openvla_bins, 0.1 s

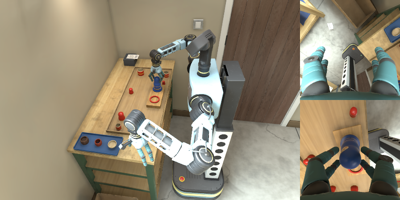R 55 -164 1635, 7 73 68, 91 23 -34, 49, tips 19 -33 131, 19 33 131, -19 33 131, -19 -32 131. L -45 242 963, 7 73 68, -59 -52 62, 112, tips 19 66 131, 19 -66 131, -19 -66 131, -19 66 131. Base. Camera 1139, -7 -73 -68

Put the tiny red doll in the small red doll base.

128 127 127 128 128 128 114 128 128 128 128 128 128 128 128 128 128 128 128 128 128 128 128 128 128 255 128 128 128 128 128 128 128 128 128 128 128 128 128 128 128
